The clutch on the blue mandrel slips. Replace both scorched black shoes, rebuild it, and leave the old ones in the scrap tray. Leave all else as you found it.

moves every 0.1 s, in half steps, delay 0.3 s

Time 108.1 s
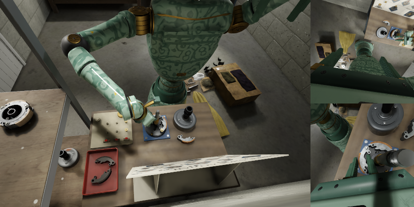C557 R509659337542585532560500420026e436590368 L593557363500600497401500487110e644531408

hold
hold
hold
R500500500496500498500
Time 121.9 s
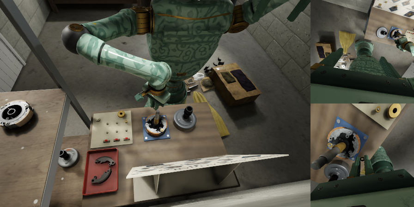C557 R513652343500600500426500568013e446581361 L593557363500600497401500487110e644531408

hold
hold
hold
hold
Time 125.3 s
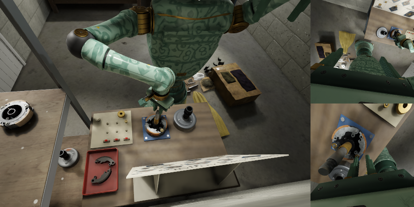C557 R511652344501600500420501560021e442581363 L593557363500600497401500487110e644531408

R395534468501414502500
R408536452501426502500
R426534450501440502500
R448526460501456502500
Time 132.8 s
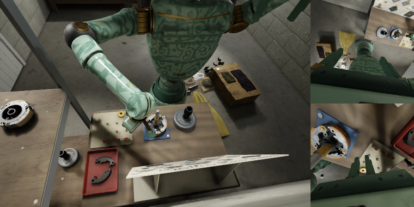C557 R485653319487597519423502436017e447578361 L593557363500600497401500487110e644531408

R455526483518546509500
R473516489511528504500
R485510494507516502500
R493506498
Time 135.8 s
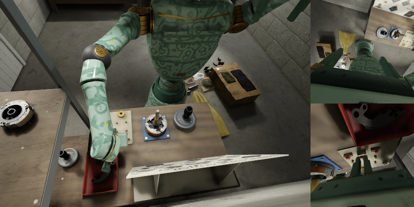C557 R469659311496589546400501490010e456588354 L593557363500600497401500487110e644531408

R595482551497590487500
R596486552494592487500
R588490546495586488500
R579494541494576490500
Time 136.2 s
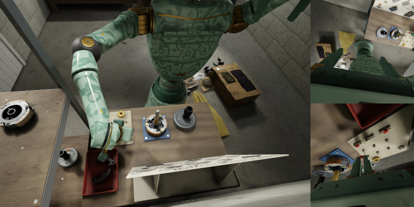C557 R483653319521589540407506535010e442588363 L593557363500600497401500487110e644531408

R560496531495558491500
R541498523496540493500
R524500513499524496500
R515502508499514498500
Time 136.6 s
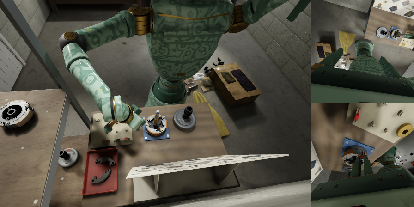C557 R500651328545588518441514579010e430592374 L593557363500600497401500487110e644531408

R507500505499506498500
hold
hold
R500500500
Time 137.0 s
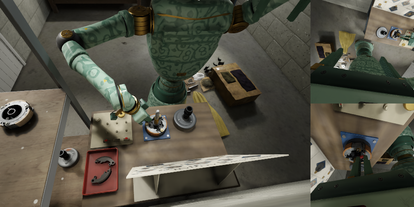C557 R505651330549587509455516588010e428593377 L593557363500600497401500487110e644531408

hold
hold
hold
R500502500
R502506499501502502500
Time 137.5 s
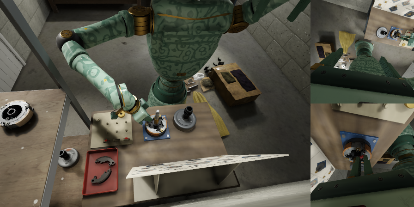C557 R505651330549586509455516588010e427593377 L593557363500600497401500487110e644531408

R500508500
R500508500
R499506498502500499500
R500504497506500500500
R502502496516500507500
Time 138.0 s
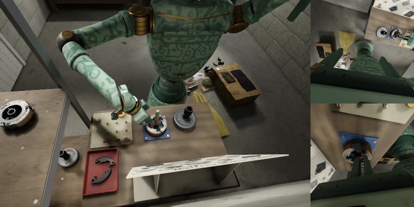C557 R505653330549587509455515588010e428594376 L593557363500600497401500487110e644531408

R505502496524500513500
R503502497520500512500
hold
hold
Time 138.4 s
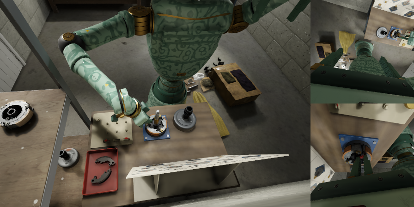C557 R505654329545587518455504589010e432593371 L593557363500600497401500487110e644531408

hold
R501506502
R501512502500500500514
R500510503500500500507
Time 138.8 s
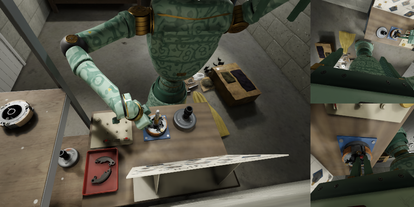C557 R505654329543588522455500589010e433593370 L593557363500600497401500487110e644531408

hold
hold
hold
hold
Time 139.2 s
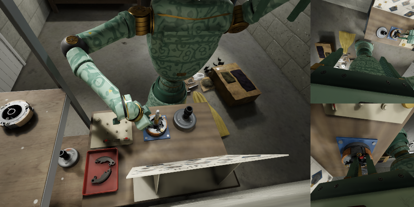C557 R505656329543588522455500589017e433594370 L593557363500600497401500487110e644531408

hold
R492480496500496500500
R483466489500488500500
R465474477500460500500
R447496468500428500500
R435514460500408500500
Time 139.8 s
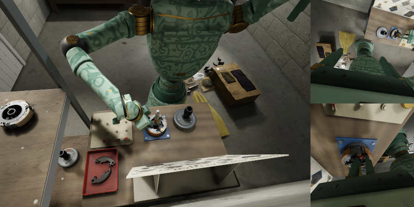C557 R504653329543588523453500588017e434592370 L593557363500600497401500487110e644531408

R431522459498400501500
R432526460498402501500
R437526462498410501500
R450524469498428501500
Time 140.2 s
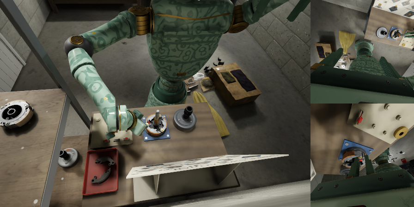C557 R493653322527588540416501554017e445589360 L593557363500600497401500487110e644531408

R465520477498448501500
R478514487500468503500
R486508493500482503500
hold
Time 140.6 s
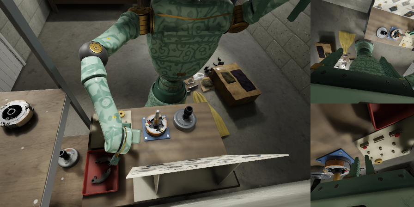C557 R482659314501588547400502499017e458589353 L593557363500600497401500487110e644531408

hold
hold
hold
hold
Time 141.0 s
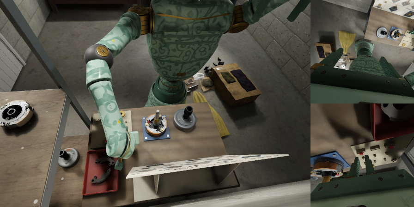C557 R480660313495589546401501488017e460589352 L593557363500600497401500487110e644531408

R500506500499500498500
R501514502
R501514502
R501510502
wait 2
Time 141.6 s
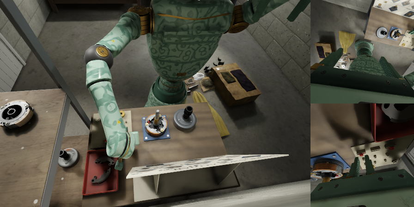C557 R480662313496589546401501488017e459591352 L593557363500600497401500487110e644531408

R498500501500500500483
hold
hold
hold
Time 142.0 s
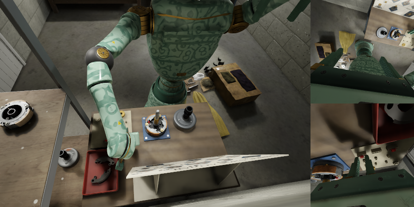C557 R480663313496589546401501488017e460591352 L593557363500600497401500487110e644531408

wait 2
R500482500
R504462502500498500500
R520440512500484497500
R542430522500468494500
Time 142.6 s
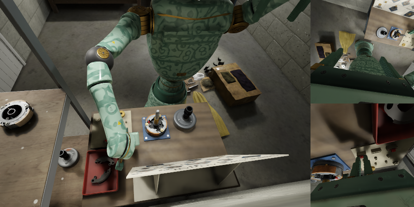C557 R480663313496589546401501488010e459590352 L593557363500600497401500487110e644531408

R574432532504444492500
R602444534507424486500
R616476526510418487500
R610506512509422489500
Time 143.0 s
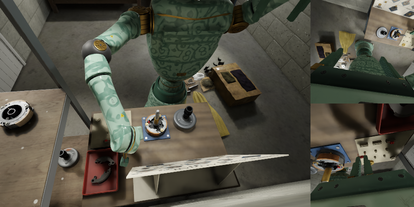C557 R485651316491589544404504473010e460581353 L593557363500600497401500487110e644531408

R583526503508440494500
R557526499505460493500
R533520499503478495500
R517512499500488497500
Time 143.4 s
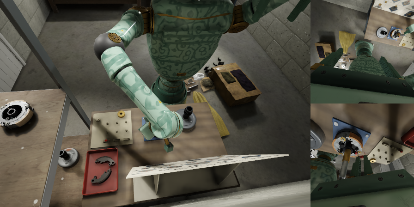C557 R508648321473588539434513426010e477578349 L593557363500600497401500487110e644531408

hold
hold
R500500500500500500500
hold
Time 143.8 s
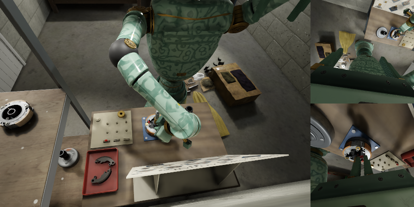C557 R514652320469588536447516417010e482580348 L593557363500600497401500487110e644531408

hold
hold
R500502500500502500500
R501506502
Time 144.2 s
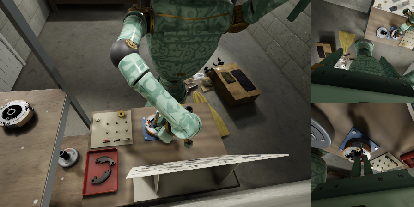C557 R514652320469588536447516417010e482580348 L593557363500600497401500487110e644531408

R501508502
R501506502499500498500
R500504503
R501504504494500502500
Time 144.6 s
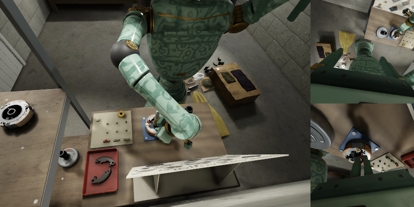C557 R514653320469588537446516417010e482581348 L593557363500600497401500487110e644531408

R502504506485500510500
R504502505476500515500
R503500503481500511500
hold
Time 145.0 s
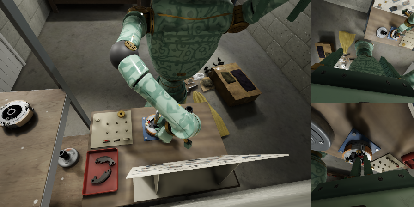C557 R515654320467589532446510417010e482581348 L593557363500600497401500487110e644531408

hold
hold
R498506501
R498514501501500502515
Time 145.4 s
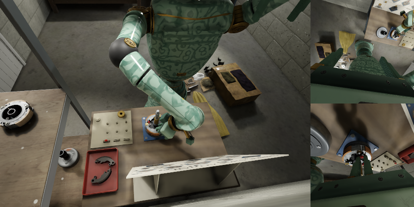C557 R515654321463590525446500416010e482580348 L593557363500600497401500487110e644531408

R500512500501500502507
hold
hold
R500498503
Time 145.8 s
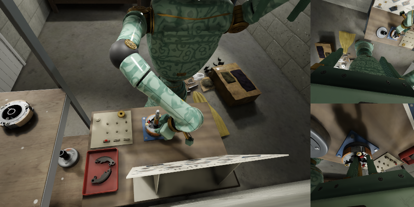C557 R515656321462589525445501416023e482581348 L593557363500600497401500487110e644531408

hold
hold
hold
R503478497
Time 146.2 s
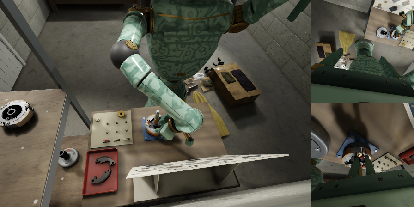C557 R515656321462589525446501416017e482581348 L593557363500600497401500487110e644531408

R507454489500502500500
R502424475500506500500
R490406464500512500500
R464396457500520500500
R436402458500528500500
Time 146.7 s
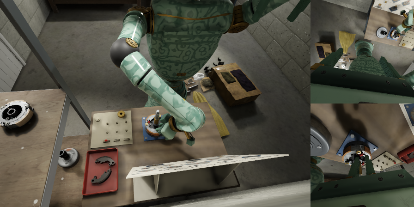C557 R516650319463589526445501417017e484576349 L593557363500600497401500487110e644531408

R404422463498536501500
R384450474501542502500e448492510
R369478484501544502500e430510510
R364500494501544502500
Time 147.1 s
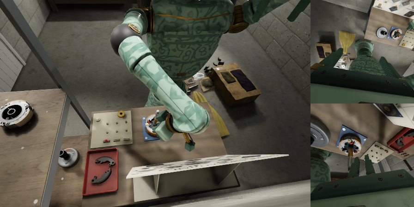C557 R507630310468589531432501426017e482567351 L593557363500600497401500487110e644531408

R365522501501544502500
R373540505501542502500e431542511
R389568507500540503500e434562508
R410590511498538501500e447566505
